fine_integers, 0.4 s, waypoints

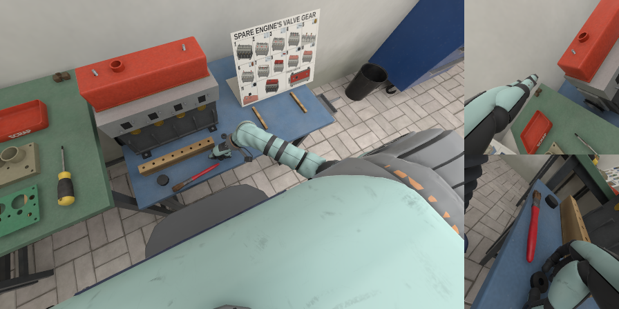R 349 -121 697, 0 0 -100, 33 95 0, 16, tips 14 19 91, 14 59 91, 6 37 62. L 437 326 1122, -1 0 -100, -98 21 1, 25, tips 46 -87 63, 22 -120 81, 4 -129 86. Base. Head -25 63. Camera 87 -25 1395, 34 -19 -92, -43 -90 3
34946,-12094,69732,5192,30963,22,1625,1397,1911,9055,1412,5914,9102,552,3678,6238,43735,32582,112225,19721,-24431,-101,2479,4643,-8708,6274,2249,-12011,8129,374,-12883,8599,0,0,0,-4407,10989

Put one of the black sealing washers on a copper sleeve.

34900,-12279,69371,5188,30970,-50,900,1394,2343,9032,1438,5261,9174,567,3682,6245,43758,32574,112228,19725,-24433,-110,2436,4652,-8703,6276,2244,-12012,8127,379,-12880,8603,15,0,2,-4403,10984
